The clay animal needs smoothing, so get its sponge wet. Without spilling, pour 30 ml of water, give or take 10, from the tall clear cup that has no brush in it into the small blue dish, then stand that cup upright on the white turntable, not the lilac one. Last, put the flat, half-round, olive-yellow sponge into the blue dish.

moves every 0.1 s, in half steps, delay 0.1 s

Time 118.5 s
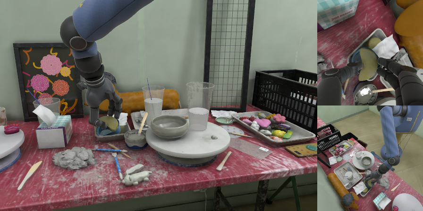C518 R452582460508588547549456575038t500469677i515529678m485529678e532447381

R498504501500498500500
R499500498
hold
hold
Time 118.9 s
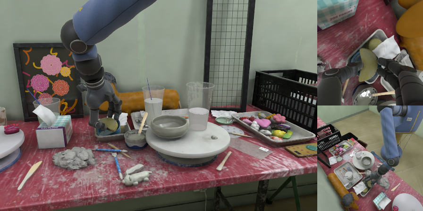C518 R452583461508588547548456576038t500469677i515529678m485529678e531449381

hold
hold
hold
R504494498
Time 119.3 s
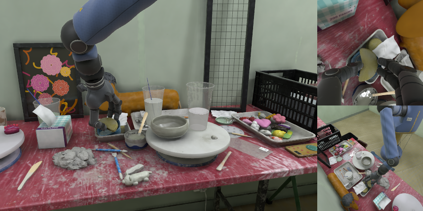C518 R452583461508588547548456576038t500469677i515529678m485529678e531449381

hold
hold
hold
hold
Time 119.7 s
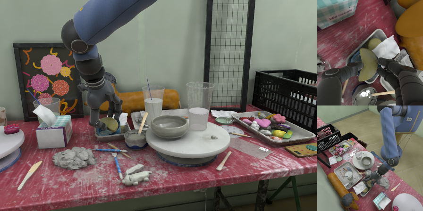C518 R452583461508588547548456576038t500469677i515529678m485529678e531449382

hold
hold
hold
hold
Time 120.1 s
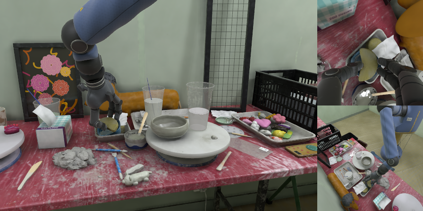C518 R452583461508588547548456576038t500469677i515529678m485529678e531449382

hold
hold
hold
Rm500500499
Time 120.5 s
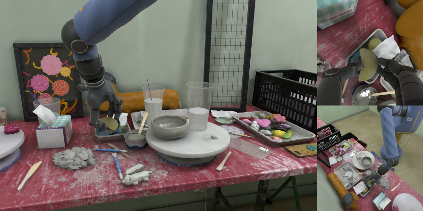C518 R452583461508588547548456576038t500469677i515529678m485529678e531449382

Rt500498500i500503500m500503500
Rt500494500i500507500m500507500
Rt500493500i500508500m500508500
Rt500494500
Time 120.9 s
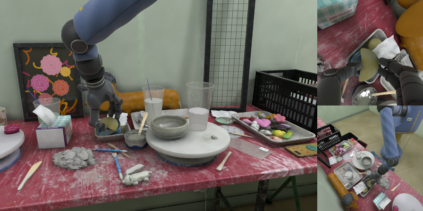C518 R452583461508588547548456576047t500465677i515534678m485534678e531449382

hold
Rt500499500m500501500
hold
R499496498504500498500
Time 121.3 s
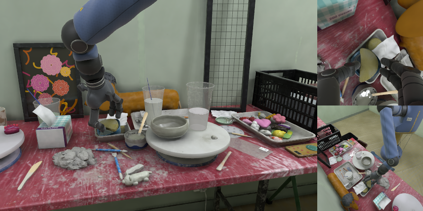C518 R452583461508588547548456576055t500461677i515538678m485538678e531449382

R497494497508500494500e479520498
R496492495512500492500
R496492495514498492500e469522494
R496492495512498492500e474524496
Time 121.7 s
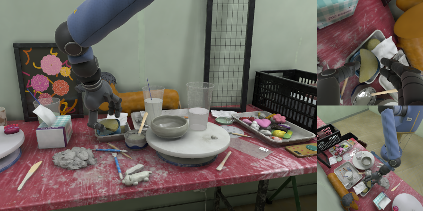C518 R451583461510585551546450573055t500461677i515538678m485538678e528450381

hold
hold
hold
hold
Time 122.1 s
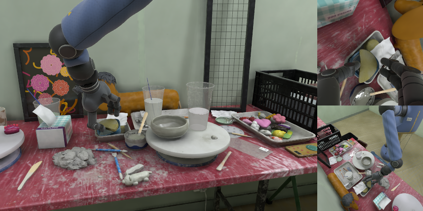C518 R451582461513582555544445571055t500461677i515538678m485538678e526451380

hold
hold
hold
hold
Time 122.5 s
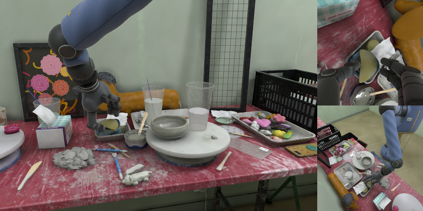C518 R451582461513582555544445571055t500461677i515538678m485538678e526451380

R498498495502500499500t500508500i500492500m500492500
R496500491t500513500i500487500m500488500e485518500
R495500489501500497500t500513500i500487500m500488500e488522503
R497498493502500499500t500513500i500487500m500488500e491520504
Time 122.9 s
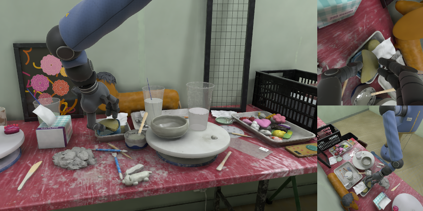C518 R450583460513582556544444571037t500470677i515529678m485529678e525452380

R498498495t500506500i500494500m500489500e490518502
R498498495t500506500i500494500m500495500e492516501
R497498493t500502499i500498499m500499499e489514500
R497498493t500506498i500495499m500497499e490516502
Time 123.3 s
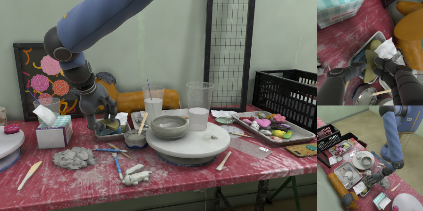C518 R449583459514581556544444570019t500479677i515520678m485519678e525453380

R497500493502500499500t500509497i500493498m500494498e490518502
R498500495t500510497i500492498m500492498e490520502
R497500493t500508497e489516500
R497500493t500504499m500496499e492516501
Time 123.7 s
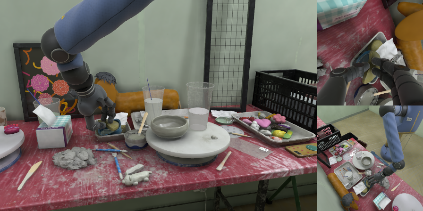C518 R448584458514581557543443570003t500488674i515512677m485514677e524455380

R498500496496500502500t500501500i500499500m500498500
R503504501494500505500t500499501i500501500m500500501
R506506504490502507500t500498501i500501501
R509508505487502510500t500498501
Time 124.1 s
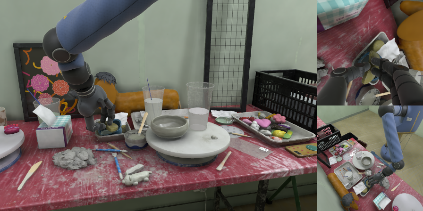C518 R448585458512583554545446572002t500489675i515512676m485514677e526456381

R507508506485502511500i500501501m500501500
R509508505485502511500t500499501
R506508504485502511500i500501501
R506508504485500511500t500499501
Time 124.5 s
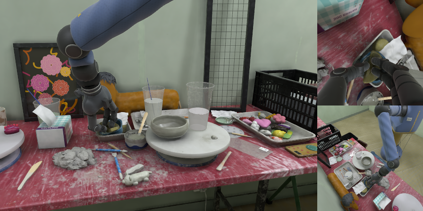C518 R449588459507589545549458576005t500487676i515513677m485515677e532457385

R506506504489500509500
R505504502494500505500t500495501i500504501m500502501
R502500499t500494501
Rt500494501i500505501m500502501
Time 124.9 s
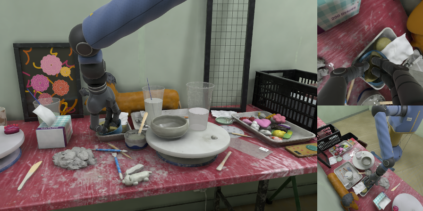C518 R450590460503592539552466578006t500486676i515513678m485515678e538459389

R501496497t500495501i500504500
R501496497t500495501i500504500
Rt500495501m500502501
hold
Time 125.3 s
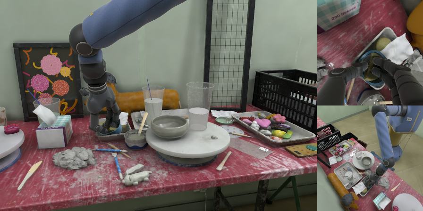C518 R450590460502592539551466579011t500483676i515517678m485516678e538459389

hold
Rm500503500
Ri500499500
Ri500498500
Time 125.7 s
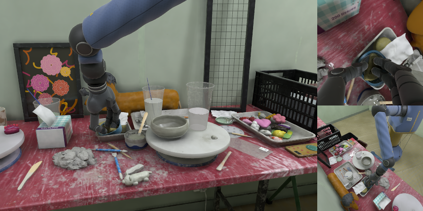C518 R450590460503592539551466579013t500482676i515519678m485516678e538459389

Rt500499500m500500501
Rt500503499i500497499m500497499
Rt500507498i500495498m500494498
Rt500499501i500499500m500502500
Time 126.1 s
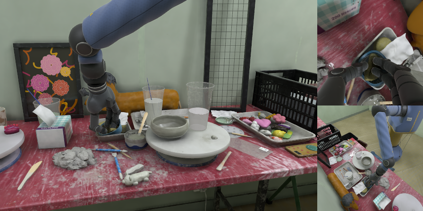C518 R450590460503592539551466579009t500484675i515516678m485514677e538459389

Ri500501501m500503501
Rt500495502
Rt500497501
hold
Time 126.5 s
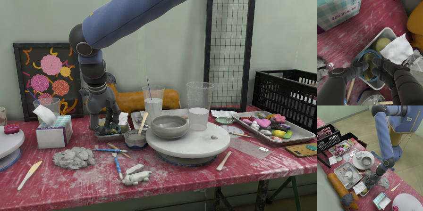C518 R450590460502592539551466579011t500483676i515516678m485516678e538459389

Rt500498501
hold
hold
hold
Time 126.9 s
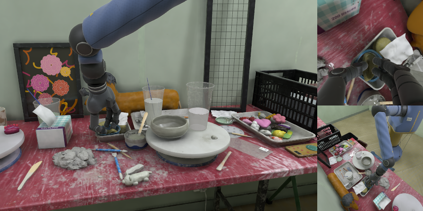C518 R450590460502592538551466579012t500482677i515516678m485516678e538459389

Rt500499500
hold
hold
hold
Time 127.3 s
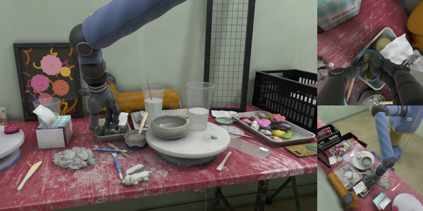C518 R450590460502592538551466579012t500482677i515516678m485516678e538459389

hold
hold
hold
hold
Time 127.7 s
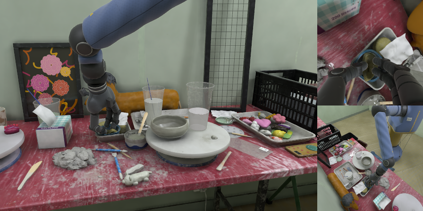C518 R450590460502592538551466579012t500481677i515516678m485516678e538459389

hold
hold
Rt500500499
hold
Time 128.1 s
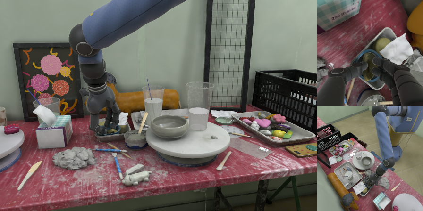C518 R450590460502592538551466579012t500481677i515516678m485516678e538459389

hold
Rt500500501
hold
hold
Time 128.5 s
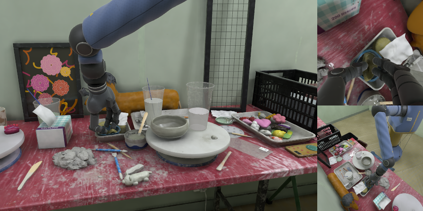C518 R450590460502592539551466579012t500482676i515516678m485516678e538459389

hold
hold
hold
Rt500499500
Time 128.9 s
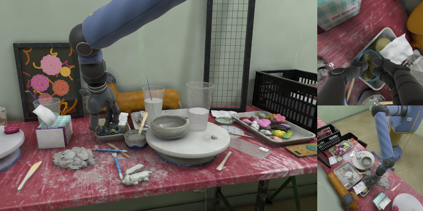C518 R450590460502592538551466579011t500482677i515516678m485516678e538459389

hold
hold
hold
hold
